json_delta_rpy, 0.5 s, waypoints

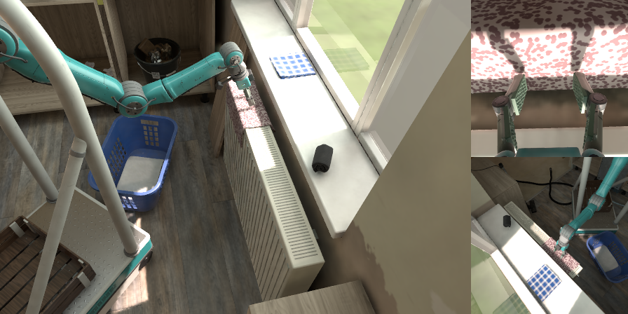R 925 -473 829, 26 -26 -93, 71 70 0, 60. Camera -91 -977 1813, 56 30 -77, 53 -85 5

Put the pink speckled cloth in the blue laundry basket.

{"arm": {"position": {"x": 2.2, "y": -2.5, "z": -10.3}, "rotation": {"roll": -0.2, "pitch": -0.2, "yaw": 0.0}}}
